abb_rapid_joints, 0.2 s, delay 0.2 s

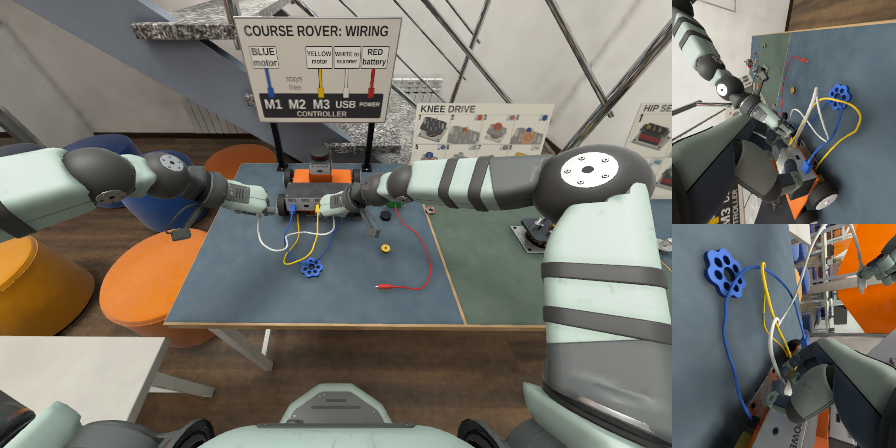R joints 122 17 46 94 10 -8 -101, 574 11 75, 49 0 -87, 1 100 0, 0, tips 14 29 91, 16 45 92, 6 37 62, -9 34 55. L joints 150 51 37 116 23 -23 -114, 492 170 170, 49 0 -87, 0 100 0, 6, tips 13 -25 91, 15 -51 92, 5 -38 52, -9 -36 47. Torso joints 675. Base. Head 0 49. Camera 132 1 545, 66 0 -75, 0 -100 0
T_ROB_R: MoveAbsJ [121.9,16.7,45.7,93.8,10.0,-7.9,-100.9], vmax, fine, tool0;
T_ROB_R: g_MoveTo 0.0;
T_ROB_R: Set_thumb [14.5,28.8,90.7];
T_ROB_R: Set_index [16.0,44.6,91.9];
T_ROB_R: Set_middle [5.6,36.9,62.2];
T_ROB_R: Set_ring [-8.5,34.0,55.0];
T_ROB_L: MoveAbsJ [150.4,51.1,36.8,116.2,23.4,-23.4,-113.7], vmax, fine, tool0;
T_ROB_L: g_MoveTo 6.2;
T_ROB_L: Set_thumb [13.4,-25.4,90.8];
T_ROB_L: Set_index [15.0,-50.7,91.5];
T_ROB_L: Set_middle [5.3,-37.6,52.1];
T_ROB_L: Set_ring [-8.7,-36.0,46.8];
Set_torso [674.8];
Set_base [0.0,0.0,0.0];
Set_head [0.0,48.7];

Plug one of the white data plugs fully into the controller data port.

T_ROB_R: MoveAbsJ [120.5,15.7,45.3,90.0,8.9,-11.1,-102.5], vmax, fine, tool0;
T_ROB_R: Set_thumb [16.7,43.7,82.1];
T_ROB_R: Set_index [19.1,30.0,81.7];
T_ROB_R: Set_middle [5.6,36.9,58.0];
T_ROB_R: Set_ring [-8.5,34.0,52.0];
T_ROB_L: MoveAbsJ [150.1,50.9,36.8,115.8,23.3,-23.5,-113.8], vmax, fine, tool0;
T_ROB_L: g_MoveTo 0.0;
T_ROB_L: Set_thumb [14.6,-34.5,86.9];
T_ROB_L: Set_index [16.7,-40.9,85.8];
T_ROB_L: Set_middle [5.3,-37.7,52.0];
T_ROB_L: Set_ring [-8.7,-36.1,46.7];
Set_base [0.2,0.1,0.0];
